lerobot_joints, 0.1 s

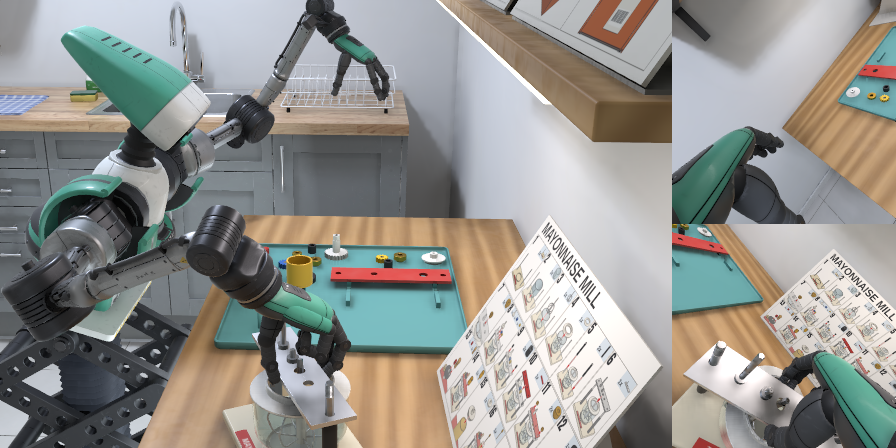R joints 141 86 -95 66 106 -91 -40, 486 -589 130, -2 2 -100, 91 42 -1, 50, tips 15 13 124, 23 78 125, 6 79 125, -10 43 56, -22 42 51. L joints 118 58 -40 76 82 -112 -3, 529 395 293, 0 1 -100, -94 34 1, 96, tips 15 12 123, 21 -106 124, 4 -106 125, -13 -107 122, -28 -104 102. Torso joints 119. Base. Camera 575 -1439 640, -5 94 -35, 100 5 0
{"right_j1.pos": 141.2, "right_j2.pos": 86.0, "right_j3.pos": -95.5, "right_j4.pos": 66.3, "right_j5.pos": 106.4, "right_j6.pos": -90.6, "right_j7.pos": -39.9, "right_grip.pos": 52, "right_thumb_x.pos": 14.7, "right_thumb_y.pos": 13.3, "right_thumb_z.pos": 124.1, "right_index_x.pos": 22.7, "right_index_y.pos": 78.2, "right_index_z.pos": 125.3, "right_middle_x.pos": 6.2, "right_middle_y.pos": 78.6, "right_middle_z.pos": 125.4, "right_ring_x.pos": -10.2, "right_ring_y.pos": 42.6, "right_ring_z.pos": 56.2, "right_little_x.pos": -21.9, "right_little_y.pos": 41.9, "right_little_z.pos": 51.2, "left_j1.pos": 118.2, "left_j2.pos": 58.2, "left_j3.pos": -40.0, "left_j4.pos": 76.4, "left_j5.pos": 81.6, "left_j6.pos": -111.9, "left_j7.pos": -3.4, "left_grip.pos": 100, "left_thumb_x.pos": 15.1, "left_thumb_y.pos": 12.0, "left_thumb_z.pos": 123.1, "left_index_x.pos": 21.1, "left_index_y.pos": -105.7, "left_index_z.pos": 124.2, "left_middle_x.pos": 4.0, "left_middle_y.pos": -106.2, "left_middle_z.pos": 125.3, "left_ring_x.pos": -12.5, "left_ring_y.pos": -106.9, "left_ring_z.pos": 121.5, "left_little_x.pos": -28.1, "left_little_y.pos": -104.4, "left_little_z.pos": 102.2, "t1.pos": 118.8, "forward.pos": 0.0, "left.pos": 0.0, "turn_left.pos": 0.0}

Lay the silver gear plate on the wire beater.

{"right_j1.pos": 141.1, "right_j2.pos": 86.0, "right_j3.pos": -95.5, "right_j4.pos": 66.1, "right_j5.pos": 106.4, "right_j6.pos": -90.5, "right_j7.pos": -39.9, "right_grip.pos": 56, "right_thumb_x.pos": 14.6, "right_thumb_y.pos": 11.2, "right_thumb_z.pos": 124.0, "right_index_x.pos": 22.8, "right_index_y.pos": 80.3, "right_index_z.pos": 125.1, "right_middle_x.pos": 6.3, "right_middle_y.pos": 80.6, "right_middle_z.pos": 125.3, "right_ring_x.pos": -10.3, "right_ring_y.pos": 42.8, "right_ring_z.pos": 55.8, "right_little_x.pos": -21.2, "right_little_y.pos": 41.0, "right_little_z.pos": 51.9, "left_j1.pos": 118.1, "left_j2.pos": 58.2, "left_j3.pos": -40.0, "left_j4.pos": 76.4, "left_j5.pos": 81.6, "left_j6.pos": -111.9, "left_j7.pos": -3.4, "left_grip.pos": 100, "left_thumb_x.pos": 15.1, "left_thumb_y.pos": 12.0, "left_thumb_z.pos": 123.1, "left_index_x.pos": 21.1, "left_index_y.pos": -105.7, "left_index_z.pos": 124.2, "left_middle_x.pos": 4.0, "left_middle_y.pos": -106.2, "left_middle_z.pos": 125.3, "left_ring_x.pos": -12.5, "left_ring_y.pos": -106.9, "left_ring_z.pos": 121.5, "left_little_x.pos": -28.1, "left_little_y.pos": -104.4, "left_little_z.pos": 102.2, "t1.pos": 118.8, "forward.pos": 0.0, "left.pos": 0.0, "turn_left.pos": 0.0}
